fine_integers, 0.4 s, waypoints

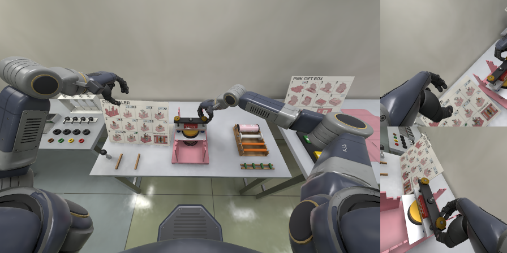R 570 -80 992, -3 3 -100, 76 65 -1, 33, tips 15 23 124, 24 71 125, 6 71 125, -10 40 66, -22 39 59. L 503 270 1193, 25 -7 -97, -93 25 -26, 42, tips 16 -18 124, 24 -75 125, 6 -76 125, -10 -40 66, -21 -39 60. Base. Head 0 52. Camera 109 1 1510, 61 0 -79, 0 -100 0
57036,-8026,99245,-13011,-28126,-177,3334,1517,2252,12411,2402,7110,12499,645,7062,12540,-1026,3994,6577,-2165,3902,5873,50314,26973,119315,-18104,23523,-3133,4230,1558,-1815,12432,2375,-7535,12512,611,-7553,12477,-986,-3993,6612,-2146,-3933,5960,0,0,0,2,9079

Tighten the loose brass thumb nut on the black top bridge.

57088,-7899,99210,-3584,-30703,3,3323,1508,2283,12406,2397,7035,12499,644,7049,12547,-1032,4001,6509,-2136,3890,5990,50319,26958,119319,-18103,23521,-3122,4237,1540,-1765,12433,2373,-7544,12509,608,-7510,12469,-991,-3999,6566,-2135,-3905,5969,17,-10,-2,-27,9062
